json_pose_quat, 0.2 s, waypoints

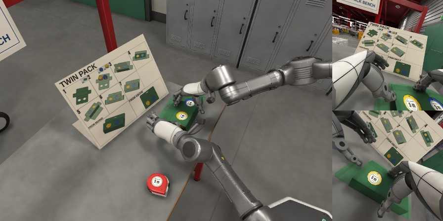R 757 -143 886, -1 0 -100, 100 -6 -1, 104, tips 9 -10 133, 25 112 135, 6 114 134, -12 113 131. L 817 -22 918, 34 -74 -58, -94 -24 -24, 83, tips 10 -1 134, 25 -100 136, 6 -101 136, -12 -100 131. Base. Camera 583 493 1618, 26 -60 -75, -92 -40 0
{"right": {"position": [0.757, -0.143, 0.886], "rotation": [0.003, -0.727, -0.686, 0.006], "gripper": 0.104, "thumb": [0.009, -0.010, 0.133], "index": [0.025, 0.112, 0.135], "middle": [0.006, 0.114, 0.134], "ring": [-0.012, 0.113, 0.131]}, "left": {"position": [0.817, -0.022, 0.918], "rotation": [0.188, 0.667, -0.587, 0.418], "gripper": 0.083, "thumb": [0.010, -0.001, 0.134], "index": [0.025, -0.100, 0.136], "middle": [0.006, -0.101, 0.136], "ring": [-0.012, -0.100, 0.131]}, "base": [0.000, 0.000, 0.000]}

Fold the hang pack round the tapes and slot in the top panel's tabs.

{"right": {"position": [0.752, -0.143, 0.872], "rotation": [0.026, -0.727, -0.686, 0.029], "gripper": 0.103, "thumb": [0.009, -0.010, 0.134], "middle": [0.006, 0.113, 0.135], "ring": [-0.012, 0.114, 0.131]}, "left": {"position": [0.817, -0.039, 0.922], "rotation": [0.195, 0.662, -0.584, 0.428], "gripper": 0.082, "index": [0.025, -0.101, 0.136]}}
